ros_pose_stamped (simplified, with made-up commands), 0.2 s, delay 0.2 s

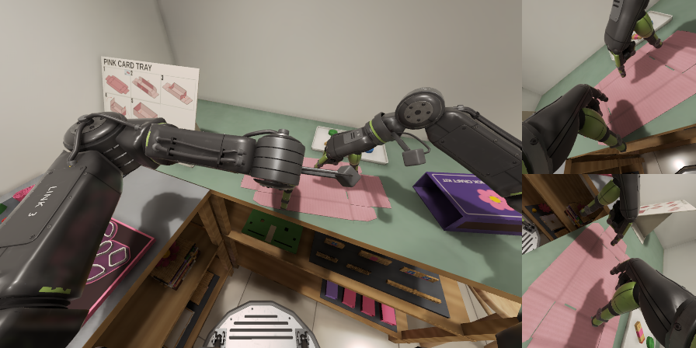R 459 -210 862, 17 -10 -98, 21 98 -6, 64, tips 15 -7 124, 15 101 125, 6 44 75, -10 40 66, -22 39 60. L 396 -68 862, 8 -2 -100, -97 23 -8, 62, tips 15 7 125, 15 -98 126, 6 -44 74, -10 -40 66, -21 -39 59. Base. Head 0 45. Camera 103 -2 1205, 71 0 -71, 0 -100 0
right_pose: {position: {x: 0.4588, y: -0.2100, z: 0.8615}, orientation: {x: 0.103, y: 0.990, z: -0.041, w: 0.090}}
right_gripper: {position: 0.0642}
right_thumb: {thumb_x: 0.0152, thumb_y: -0.0072, thumb_z: 0.1244}
right_index: {index_x: 0.0155, index_y: 0.1005, index_z: 0.1252}
right_middle: {middle_x: 0.0062, middle_y: 0.0435, middle_z: 0.0745}
right_ring: {ring_x: -0.0097, ring_y: 0.0400, ring_z: 0.0664}
right_little: {little_x: -0.0216, little_y: 0.0394, little_z: 0.0600}
left_pose: {position: {x: 0.3961, y: -0.0681, z: 0.8617}, orientation: {x: -0.619, y: 0.784, z: -0.034, w: 0.024}}
left_gripper: {position: 0.0623}
left_thumb: {thumb_x: 0.0155, thumb_y: 0.0066, thumb_z: 0.1246}
left_index: {index_x: 0.0152, index_y: -0.0978, index_z: 0.1258}
left_middle: {middle_x: 0.0062, middle_y: -0.0437, middle_z: 0.0739}
left_ring: {ring_x: -0.0098, ring_y: -0.0401, ring_z: 0.0660}
left_little: {little_x: -0.0211, little_y: -0.0387, little_z: 0.0594}
base: {forward: 0.0000, left: 0.0000, turn_left: 0.000}
head: {pan: 0.000, tilt: 0.784}

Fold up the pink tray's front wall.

right_pose: {position: {x: 0.4604, y: -0.2075, z: 0.8459}, orientation: {x: 0.099, y: 0.990, z: -0.041, w: 0.090}}
right_gripper: {position: 0.0575}
right_thumb: {thumb_x: 0.0152, thumb_y: -0.0033, thumb_z: 0.1245}
right_index: {index_x: 0.0155, index_y: 0.0945, index_z: 0.1250}
right_middle: {middle_x: 0.0062, middle_y: 0.0435, middle_z: 0.0747}
right_ring: {ring_x: -0.0097, ring_y: 0.0405, ring_z: 0.0653}
right_little: {little_x: -0.0206, little_y: 0.0394, little_z: 0.0600}
left_pose: {position: {x: 0.3931, y: -0.0799, z: 0.8516}, orientation: {x: -0.619, y: 0.784, z: -0.034, w: 0.024}}
left_gripper: {position: 0.0572}
left_thumb: {thumb_x: 0.0156, thumb_y: 0.0029, thumb_z: 0.1243}
left_index: {index_x: 0.0152, index_y: -0.0952, index_z: 0.1251}
left_middle: {middle_x: 0.0061, middle_y: -0.0438, middle_z: 0.0745}
left_ring: {ring_x: -0.0098, ring_y: -0.0401, ring_z: 0.0655}
left_little: {little_x: -0.0212, little_y: -0.0387, little_z: 0.0600}
